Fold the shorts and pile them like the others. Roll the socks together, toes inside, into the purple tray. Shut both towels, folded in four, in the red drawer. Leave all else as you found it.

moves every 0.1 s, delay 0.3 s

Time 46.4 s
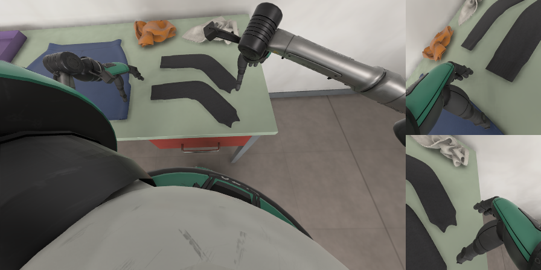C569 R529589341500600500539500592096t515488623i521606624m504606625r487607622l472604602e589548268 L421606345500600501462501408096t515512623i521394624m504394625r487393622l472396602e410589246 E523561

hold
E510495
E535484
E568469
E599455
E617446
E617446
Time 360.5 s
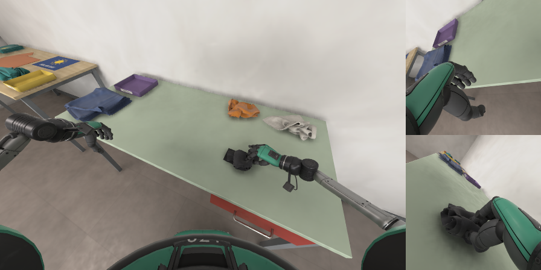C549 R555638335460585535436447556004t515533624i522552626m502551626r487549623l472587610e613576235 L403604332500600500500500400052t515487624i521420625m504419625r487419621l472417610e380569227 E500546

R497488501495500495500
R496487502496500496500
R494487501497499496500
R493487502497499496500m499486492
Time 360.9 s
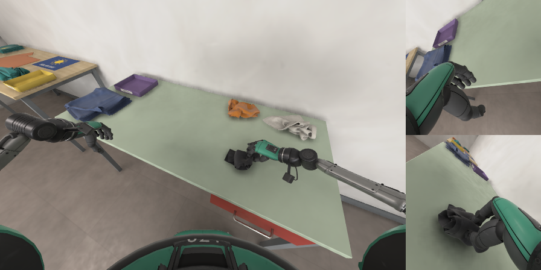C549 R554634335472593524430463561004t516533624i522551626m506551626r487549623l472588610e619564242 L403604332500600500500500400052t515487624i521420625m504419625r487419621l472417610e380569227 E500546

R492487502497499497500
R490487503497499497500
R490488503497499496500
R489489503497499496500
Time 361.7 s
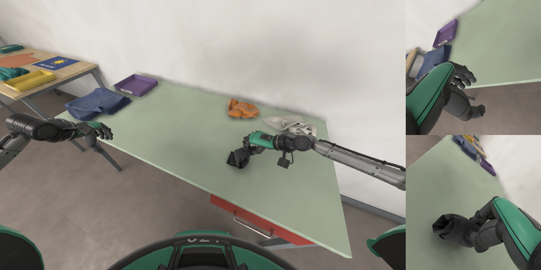C549 R548623337482597516425476562003t516532624i522551626m503551626r487549623l472588610e620558249 L403604332500600500500500400052t515487624i521420625m504419625r487419621l472417610e380569227 E500546

R490499504497499496500
R490499505498499496500
R490499505498498496500
R489499505497498497500
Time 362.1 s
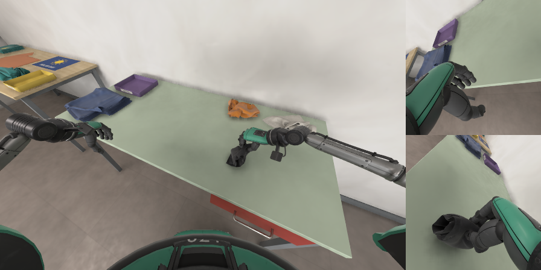C549 R544622339486598511423483562003t516532624i522551626m503551626r487549623l472588610e618559254 L403604332500600500500500400052t515487624i521420625m504419625r487419621l472417610e380569227 E500546

R488499505497498497500
R488499505498499496500
R487500505498498496500
R487499506498498496500
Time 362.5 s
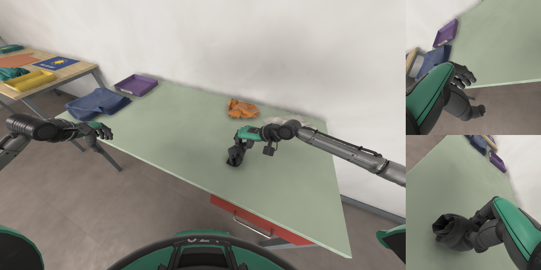C549 R539621341491599507421489561003t516532625i522551626m503551626r487549622l472588610e615562259 L403604332500600500500500400052t515487624i521420625m504419625r487419621l472417610e380569227 E500546

R488500505497498497500
R489499505498499497500
R490500504498499498500
R493499504499499498500
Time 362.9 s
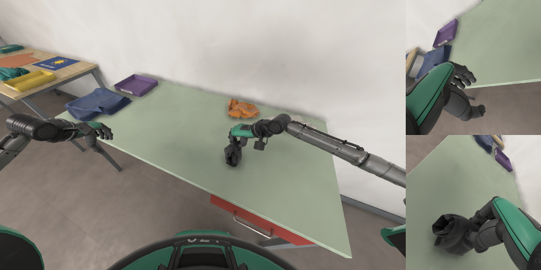C549 R534621343496600503419495559003t516532625i522551626m503550626r487549622l472588610e611564265 L403604332500600500500500400052t515487624i521420625m504419625r487419621l472417610e380569227 E500546

R496500502
hold
hold
hold
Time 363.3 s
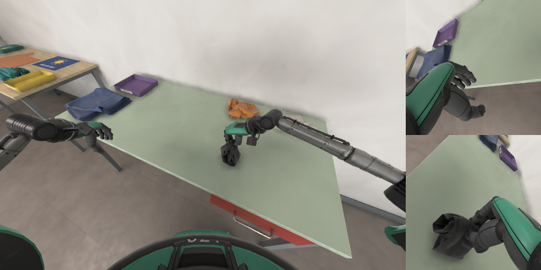C549 R530621345500600500418500558003t516532625i522551626m503550625r487549622l472588610e607566269 L403604332500600500500500400052t515487624i521420625m504419625r487419621l472417610e380569227 E500546

hold
hold
hold
hold
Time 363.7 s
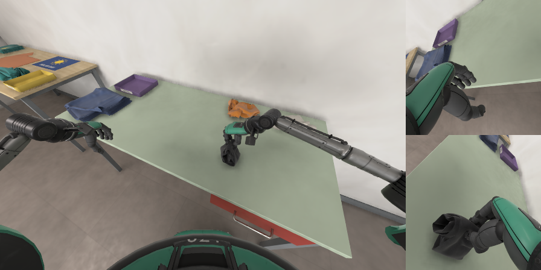C549 R530622345500600500418500558003t516532625i522551626m503550625r487549622l472588610e606566270 L403604332500600500500500400052t515487624i521420625m504419625r487419621l472417610e380569227 E500546

R498501500499500499500
R497503501
R495506502498499498500
R493508502498498497500
R492509503498498496500
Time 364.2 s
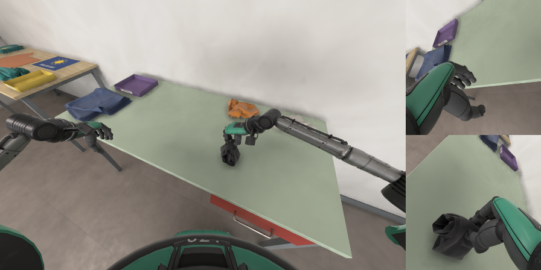C549 R530622345500600500418500558003t516532625i522551626m503550625r487549622l472588610e606566270 L403604332500600500500500400052t515487624i521420625m504419625r487419621l472417610e380569227 E500546

R492509503498499496500
R493509503498499497500
R494508502498499498500
R495506501499499498500
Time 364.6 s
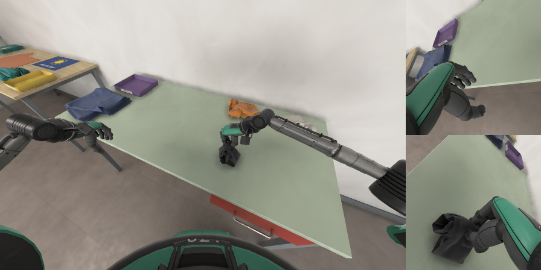C549 R527625346504600497417505556003t516532625i522551626m503550625r487548622l472588610e603567273 L403604332500600500500500400052t515487624i521420625m504419625r487419621l472417610e380569227 E500546

R497504501499500498500
hold
hold
hold
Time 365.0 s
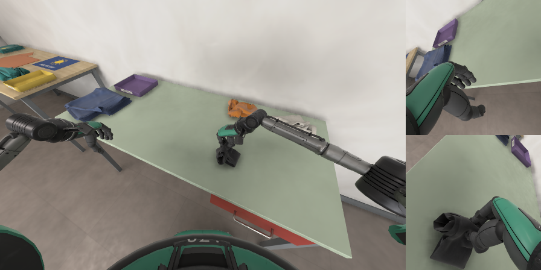C549 R525628346507600495417509555003t516532625i522551626m503550625r487548622l472588610e599569276 L403604332500600500500500400052t515487624i521420625m504419625r487419621l472417610e380569227 E500546

R499499501501500501500
R498500501502500503500t504537483i497481491m501494496r499504501
R498500501502500504500t501510496i499508501m500513501r498516502
R499500501502500503500t499482500i500526501m500529501r499536501l501500500
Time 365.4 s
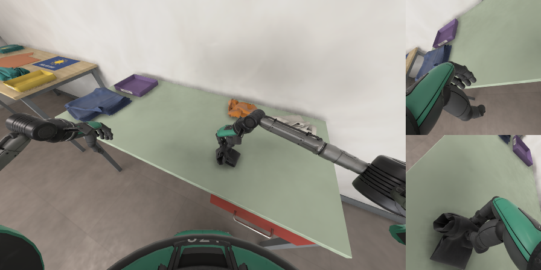C549 R525629347508599494417510555003t516532625i522551626m503550625r487548622l472588610e598569276 L403604332500600500500500400052t515487624i521420625m504419625r487419621l472417610e380569227 E500546

R498499501502499502500t500473500i499531500m501532500r500529499l501500500
R498500501501499502500t499470501i499523498m501523499r501517498
R498500501501500502500t500486500i500513498r502508498l501501499
R498500501t500497500i500505499m500503499r501505499
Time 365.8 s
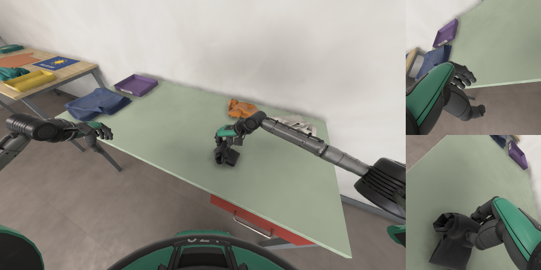C549 R524629347504600497417505555015t516533623i521562627m503565626r486566625l471588610e599570275 L403604332500600500500500400052t515487624i521420625m504419625r487419621l472417610e380569227 E500546

R498499501501500501500l500502499
R498499501501500502500l499504499
R498500501
R498500501501500501500
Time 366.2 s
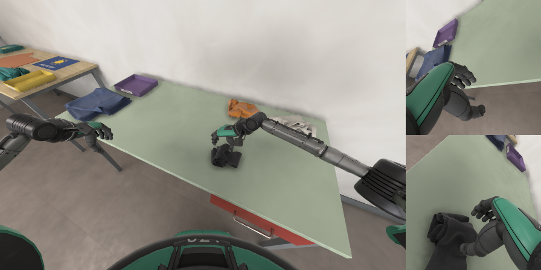C549 R523629348502600499416502555065t515506625i521586625m504587625r487586622l473586610e599570275 L403604332500600500500500400052t515487624i521420625m504419625r487419621l472417610e380569227 E500546

R498500501l500501500
R498500501
R498499501500500501500
R498499501
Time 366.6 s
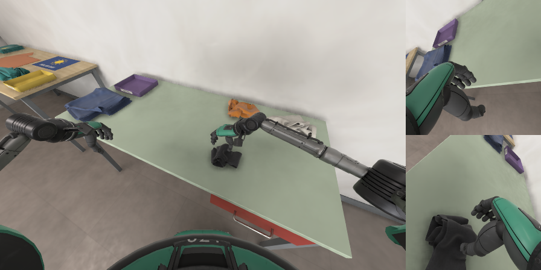C549 R522629349500600500416500555065t515507625i521586625m504587625r487587622l472590609e599571275 L403604332500600500500500400052t515487624i521420625m504419625r487419621l472417610e380569227 E500546

R499500502501500501500
R498500502
R498500501
R498499501
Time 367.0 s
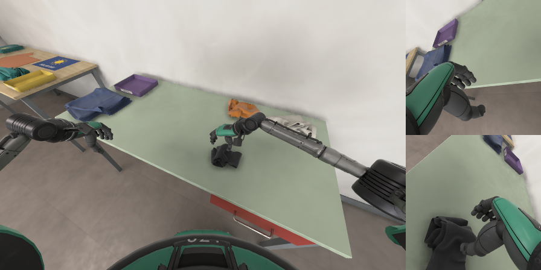C549 R521629349499600500416499555065t515507625i521586625m504587625r487587622l472589609e598571275 L403604332500600500500500400052t515487624i521420625m504419625r487419621l472417610e380569227 E500546

R498500501
R498500501
R498500501500500501500
R498499502
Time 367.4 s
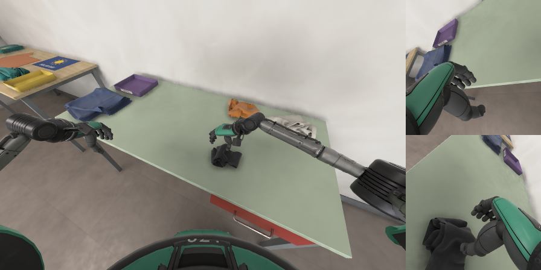C549 R520629350499600501416498555065t515507625i521586625m504587625r487587622l472590609e598571275 L403604332500600500500500400052t515487624i521420625m504419625r487419621l472417610e380569227 E500546

R498499501
hold
hold
hold
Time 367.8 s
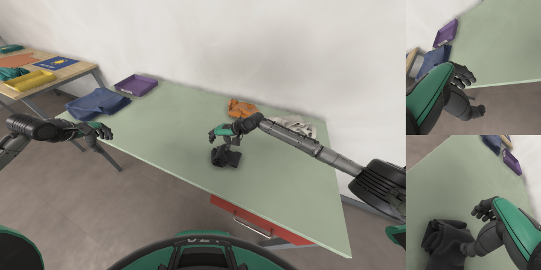C549 R519629350498600501416498555065t515507625i521586625m504587625r487587622l472590609e597571276 L403604332500600500500500400052t515487624i521420625m504419625r487419621l472417610e380569227 E500546

R503494498
R505489497
R506486496
R507486496
R507486496
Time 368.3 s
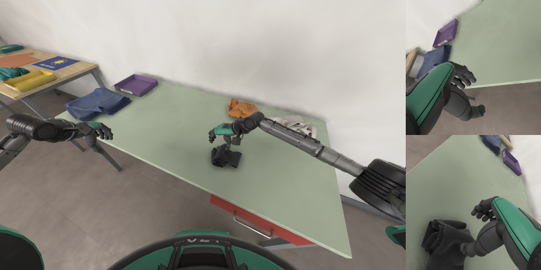C549 R520627350498600501416497555065t515507625i521586625m504587625r487587622l472590609e597571275 L403604332500600500500500400052t515487624i521420625m504419625r487419621l472417610e380569227 E500546

R505487496500500500500
R503492498
R501497499
hold
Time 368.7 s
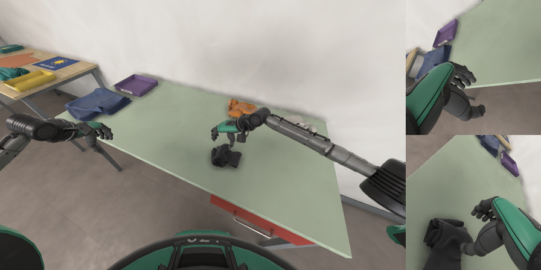C549 R522622348498600501416497555065t515507625i521586625m504587625r487587622l472590609e601569274 L403604332500600500500500400052t515487624i521420625m504419625r487419621l472417610e380569227 E500546

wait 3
R500500499500499500500t500494500i500506500m500506500r500506500l500505498
R499501498500497500500t500488500i500512500m500511500r500512500l500509496
R499501497500496500500t500484499i500516499m500515500r500513500l500511495
R499501496500495500500t500487498i500512498m500513500r500511500l499510495
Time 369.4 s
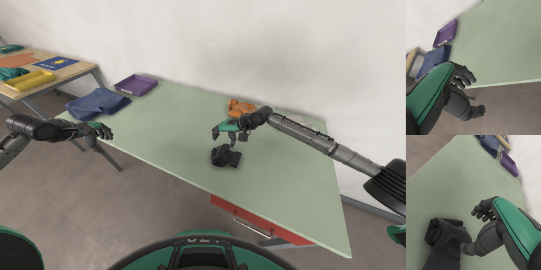C549 R523620348498600501416497555065t515507625i521586625m504587625r487587622l472590609e602568274 L403604332500600500500500400052t515487624i521420625m504419625r487419621l472417610e380569227 E500546

R499501496500494500500i500507499r500508500
R498502495500494500500l500503498
R497502495500494500500
R498502495500493500500
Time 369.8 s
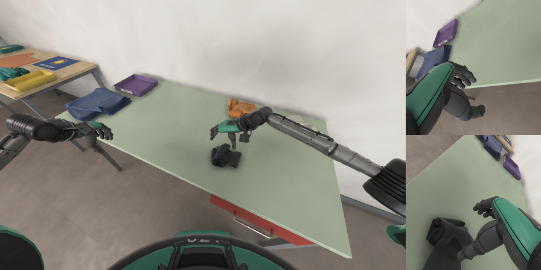C549 R523621347498600501414497551094t515492624i521602625m504601625r487600622l472600605e602568274 L403604332500600500500500400052t515487624i521420625m504419625r487419621l472417610e380569227 E500546

R498501495500493500500r500501500
R498501495500494500500
R498502496500494500500
R499502497500495500500
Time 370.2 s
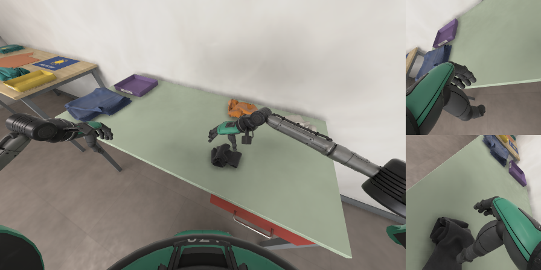C549 R522622345498600501409498542096t515488623i521606624m504606625r487606622l472604602e601568274 L403604332500600500500500400052t515487624i521420625m504419625r487419621l472417610e380569227 E500546

R499501497500496500500
R500500498500497500500
R500500499
hold
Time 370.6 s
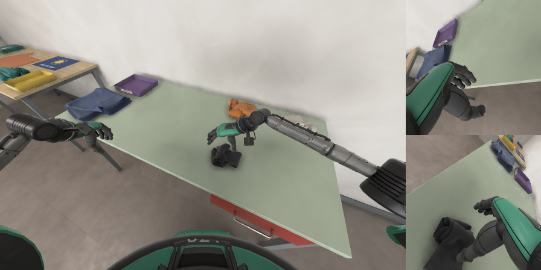C549 R521622343498600501406498534096t515488623i521606624m504606625r487607622l472604602e601569274 L403604332500600500500500400052t515487624i521420625m504419625r487419621l472417610e380569227 E500546

hold
R500500500
R500504500
R500509500
R500514499e499502500
R500518500
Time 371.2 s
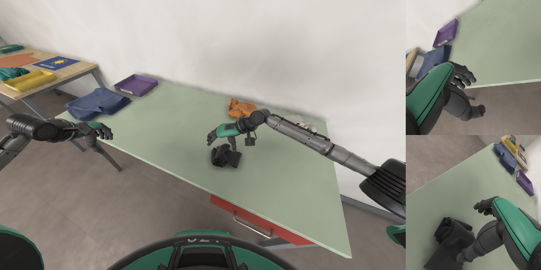C549 R521623343498600501405498531096t515488623i521606624m504606625r487607622l472604602e600569274 L403604332500600500500500400052t515487624i521420625m504419625r487419621l472417610e380569227 E500546

R500521500
R499522500
R500521499
R500518500
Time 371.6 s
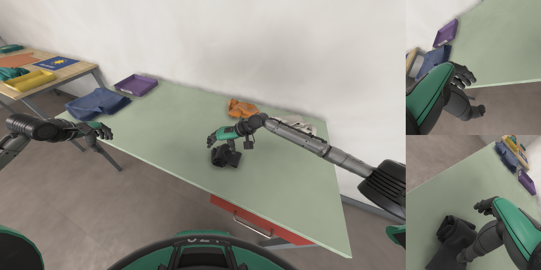C549 R521628342498600501405498531096t515488623i521606624m504606625r487607622l472604602e600570274 L403604332500600500500500400052t515487624i521420625m504419625r487419621l472417610e380569227 E500546

R500514500
R500510500500500499500
hold
R500501500500500500500
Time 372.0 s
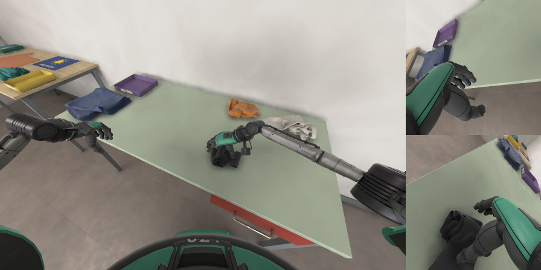C549 R521637343498600501405498531096t515488623i521606624m504606625r487607622l472604602e597573274 L403604332500600500500500400052t515487624i521420625m504419625r487419621l472417610e380569227 E500546

hold
hold
R500499500
hold
